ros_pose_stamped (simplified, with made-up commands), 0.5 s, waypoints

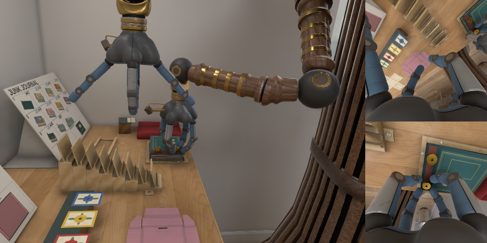R 469 -55 59, 0 -1 -100, -31 -95 1, 35, tips 0 -27 178, 28 0 179, 0 27 179, -28 0 179. L 540 201 269, 0 0 -100, 29 -96 0, 24, tips 0 22 179, 146 0 157, 0 -21 178, -146 0 158. Base. Camera 318 795 434, 15 -94 -30, -98 -18 6
right_pose: {position: {x: 0.4689, y: -0.0551, z: 0.0593}, orientation: {x: 0.987, y: -0.159, z: 0.003, w: 0.006}}
right_gripper: {position: 0.0351}
right_thumb: {thumb_x: 0.0000, thumb_y: -0.0273, thumb_z: 0.1784}
right_index: {index_x: 0.0277, index_y: -0.0004, index_z: 0.1785}
right_middle: {middle_x: 0.0000, middle_y: 0.0274, middle_z: 0.1787}
right_ring: {ring_x: -0.0280, ring_y: 0.0004, ring_z: 0.1790}
left_pose: {position: {x: 0.5404, y: 0.2011, z: 0.2686}, orientation: {x: 0.989, y: 0.148, z: 0.000, w: 0.002}}
left_gripper: {position: 0.0236}
left_thumb: {thumb_x: 0.0000, thumb_y: 0.0223, thumb_z: 0.1792}
left_index: {index_x: 0.1460, index_y: -0.0003, index_z: 0.1574}
left_middle: {middle_x: 0.0004, middle_y: -0.0210, middle_z: 0.1782}
left_ring: {ring_x: -0.1459, ring_y: -0.0002, ring_z: 0.1577}
base: {forward: 0.0000, left: 0.0000, turn_left: 0.000}

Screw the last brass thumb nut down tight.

right_pose: {position: {x: 0.4683, y: -0.0554, z: 0.0588}, orientation: {x: 0.983, y: 0.185, z: 0.000, w: 0.001}}
right_gripper: {position: 0.0146}
right_thumb: {thumb_x: 0.0000, thumb_y: -0.0192, thumb_z: 0.1785}
right_index: {index_x: 0.0196, index_y: -0.0004, index_z: 0.1782}
right_middle: {middle_x: 0.0000, middle_y: 0.0186, middle_z: 0.1784}
right_ring: {ring_x: -0.0180, ring_y: 0.0004, ring_z: 0.1787}
left_pose: {position: {x: 0.5404, y: 0.2007, z: 0.2688}, orientation: {x: 0.989, y: 0.148, z: 0.000, w: 0.002}}
left_gripper: {position: 0.0242}
left_thumb: {thumb_x: 0.0000, thumb_y: 0.0229, thumb_z: 0.1790}
left_index: {index_x: 0.1460, index_y: 0.0001, index_z: 0.1575}
left_middle: {middle_x: 0.0004, middle_y: -0.0213, middle_z: 0.1783}
left_ring: {ring_x: -0.1465, ring_y: -0.0002, ring_z: 0.1575}
